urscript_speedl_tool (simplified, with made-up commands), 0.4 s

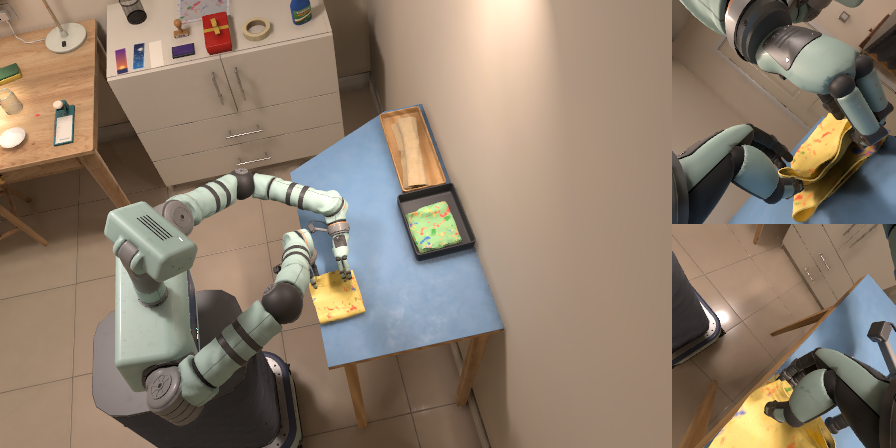R -202 1585 780, 24 83 -50, -11 54 83, 21, tips 13 23 105, 18 57 105, 3 56 105. L -112 1575 796, 15 82 -55, -16 57 81, 22, tips 12 -22 104, 18 -58 106, 3 -56 105. Base. Camera 1616, -7 85 52, 100 9 0

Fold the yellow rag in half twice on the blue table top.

right: speedl(in_tool([0.000, 0.004, -0.002, 0.00, 0.00, 0.00]), a=5)
right: rq_move(187)
right: set_thumb([0.000, 0.000, 0.000])
right: set_index([0.000, -0.002, 0.000])
right: set_middle([0.000, 0.000, 0.000])
left: speedl(in_tool([0.000, 0.006, -0.003, 0.00, 0.00, 0.00]), a=5)
left: rq_move(187)
left: set_thumb([0.000, 0.000, 0.000])
left: set_index([0.000, 0.004, 0.000])
left: set_middle([0.000, 0.000, 0.000])
set_base([0.000, 0.000, 0.000])
